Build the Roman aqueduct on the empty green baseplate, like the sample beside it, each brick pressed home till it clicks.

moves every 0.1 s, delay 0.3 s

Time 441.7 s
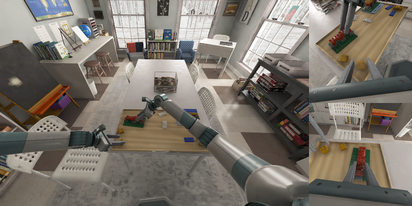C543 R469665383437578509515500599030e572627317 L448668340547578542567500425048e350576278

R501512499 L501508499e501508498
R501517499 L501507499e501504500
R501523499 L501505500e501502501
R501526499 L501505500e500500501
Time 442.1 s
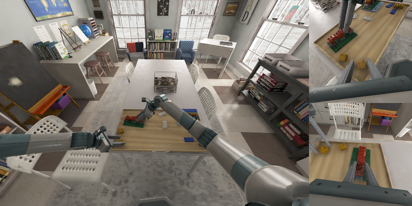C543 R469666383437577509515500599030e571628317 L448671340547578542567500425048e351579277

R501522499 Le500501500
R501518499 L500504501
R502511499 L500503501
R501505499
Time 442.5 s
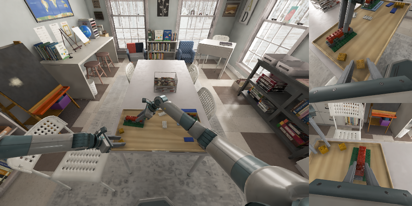C543 R468667384436576510515500599031e570629318 L448672341546578542567501425048e351581279

R501503499
L501500499500500500460
L501499499500500500460
L501500499500500500466
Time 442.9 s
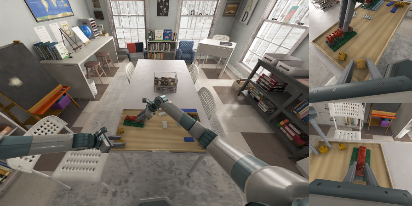C543 R469667383436576510515500599030e571628317 L448673340546578542567500425048e351581277

hold
hold
hold
R502503499500500498513
hold
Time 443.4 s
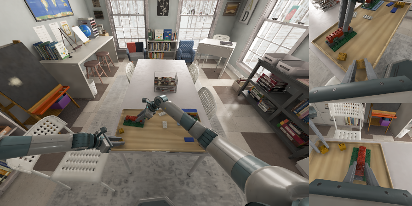C543 R469667383436576510515500599030e571628316 L448673340547578542567500425030e351581277

R501501499500500499500
hold
R502496498 L502497501
R504488498 L505491505
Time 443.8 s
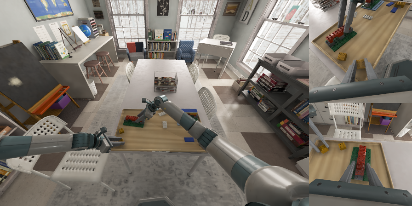C543 R469667383437577509515500599043e571628316 L448673340547578542567500425030e351581277

R512479496500502500500 L510486513500497500500
R525471491500505500500 L517482524500492500500
R540471485500510500500 L522482534500486500500e519507527
R553476481500516500500 L525482539500481500500e525512532
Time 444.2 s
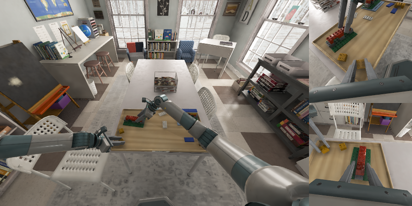C543 R470664382437577510515500599043e572627317 L449670342546578542567500426030e352580278

R561484478500521501500 L527483542501478500500e530515536
R565491477500524501500 L527484543501476500500
R566496476500525501500e550517458 L527485544501476500500
R566500476500525500500 L527486544501476500500
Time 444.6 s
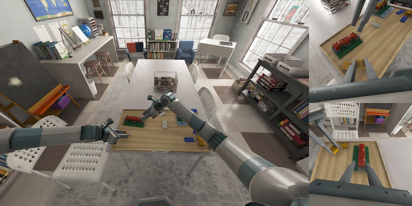C543 R484656377440577519530500595043e587630311 L456665353539578549579499438030e358583287

R566502476500525500500 L527488544501476500500
R566504476500525500500 L527489543501476500500e553512542
R566505476500526500500 L526492541500477501500
R566506476500526500500 L523494537500481501500
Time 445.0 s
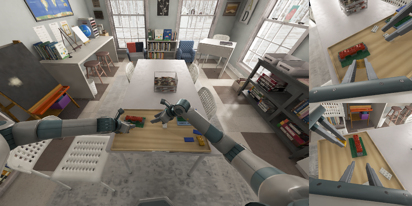C543 R505655370447577535555500584043e603635297 L464660367525578558592500461030e371589299

R566507476500526500500 L519498530500486500500
R566508476500525500500 L514502522501492500500
R566508475500525500500 L509504514
R566509475500525500500
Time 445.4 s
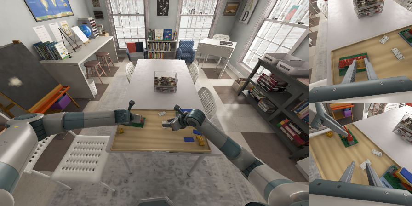C543 R526656363459577549576500565043e615638281 L472658380511578561598500483030e386592310

R566509475500526499500
R566510476500526499500
R564510476500525499500
R563510477500523499500
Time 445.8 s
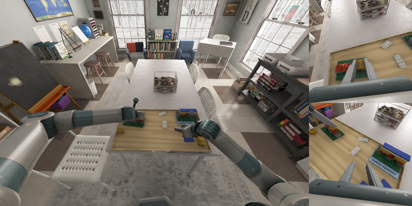C543 R547659355473577558591501541043e625638264 L474659384509578562599500486030e390593313

R557510478500519500500
R550510481500514499500
R539509484500509499500
R529508488
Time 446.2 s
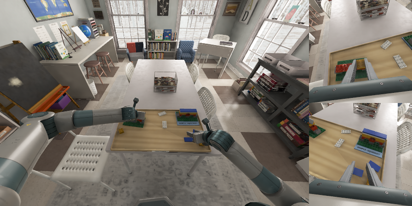C543 R567662348489577563599501517043e632636248 L474659384509578562599500486030e390593313

R519506492
hold
R503503497500500500500
hold
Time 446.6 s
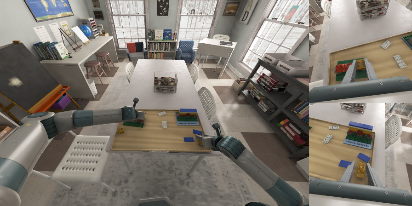C543 R578664344494577563600500509043e637631239 L474659384509578562599500486030e390593313

hold
hold
hold
hold
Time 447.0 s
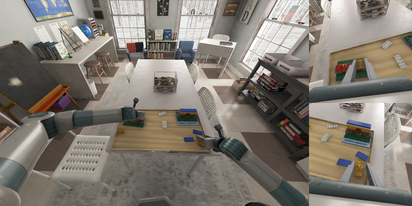C543 R579665344494577563600500509043e638631238 L474659384509578562599500486030e390593313

hold
hold
R499500500 L498500500
hold
hold
R499501499
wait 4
R499500499
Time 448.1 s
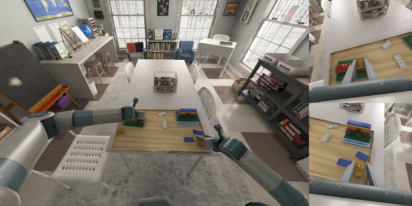C543 R579665344494577563600500509043e637631238 L474659384509578562599500486030e389593313

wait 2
R499504499500500500504 L500502498
R498507499500501500500 L500504498
R498510499e491509498 L500505498
R497511499e485514494
R498511500e476521489 L499502499500501500500
R498511499e468526485 L499501499
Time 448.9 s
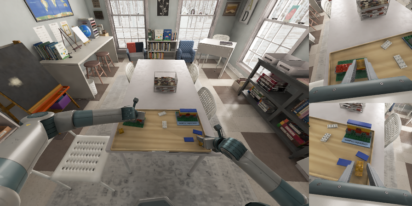C543 R578666344494577563600500509047e636632238 L474659384509578562599500486030e390594313

R499510499e463529483 L499504499
R499509499e462528484 L499508499
R500508499e465524487 L499512499
R500508499e471519490 L499515499
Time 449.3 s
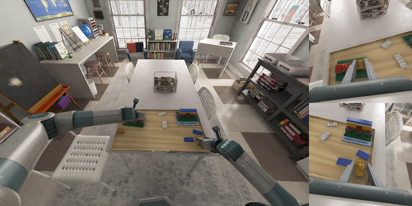C543 R578670344494577563600500508047e628640233 L474660384509578562599500485030e389594312

Re476515493 L499519499
R500505500e480512496 L499522499
Re484510498 L499518499
R500503501 L499514499
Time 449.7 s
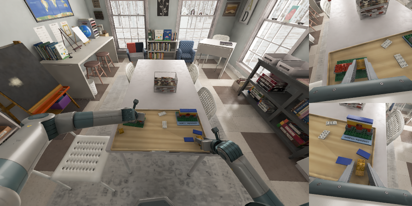C543 R578672344494577563600500509047e617646229 L474662385509577563599500485030e390595312

Re491506500 L499509499
L499504499
R499501500 L499503499
hold
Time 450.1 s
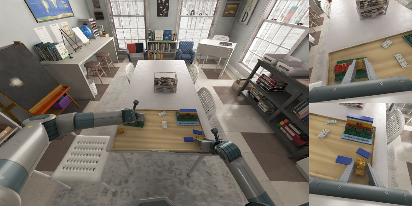C543 R578673345494577563600500508047e614649229 L474662386510577564599500485030e390596313

hold
hold
R500500499500501500460
R500500499500500500460
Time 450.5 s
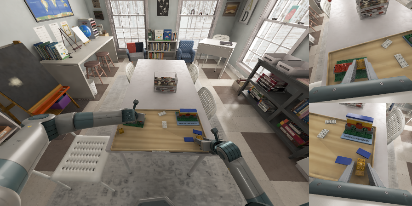C543 R578673344495577563600500508047e612649227 L474662384509577563599500485030e390595312

R500501499500500500467
hold
hold
hold
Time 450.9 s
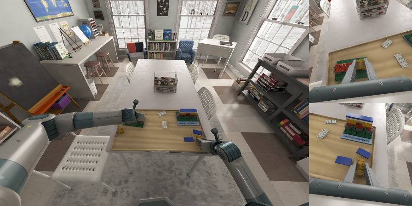C543 R578673344495577563600500508030e612650227 L474662384509577563599500485030e390595312

L499503498499500500513
hold
hold
hold
R498497500 L498495499
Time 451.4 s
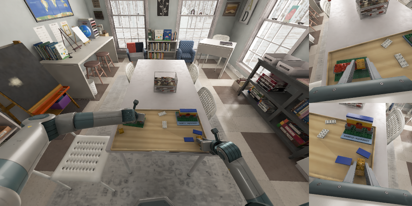C543 R578673344495577563600500508030e612649227 L474662384509578562599500485043e390596312

R495489501 L496488497
R486481504501499500500 L491483494500503500500e485483498
R472475509500497500500e500503536 L485484489500510500500e472478491
R457474514500492500500e503501549 L479488484500517500500
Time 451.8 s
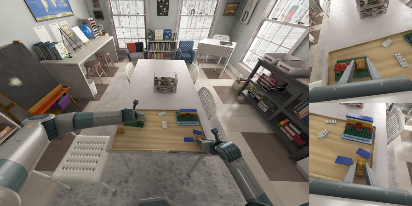C543 R578672344495577563600500508030e612650227 L473661384509578562599500485043e389595312

R445475518500486500500 L475494481500522500500
R438478520500481500500 L474498481501524499505
R435481521500477500500 L475502481501525499500
R433483522500476500500 L475504480501526499500
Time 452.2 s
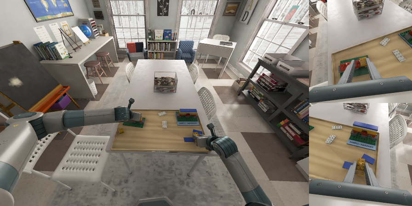C543 R567664348491577563599500515030e611650240 L468657380518578560596501471043e379588307

R433485522500475500500 L475505480500526500500e466471476
R432486522500476501500 L475507480500526500500e472467481
R432488521500476501500 L475507481500526499500e477461486
R434489520500477501500 L477508481500525499500
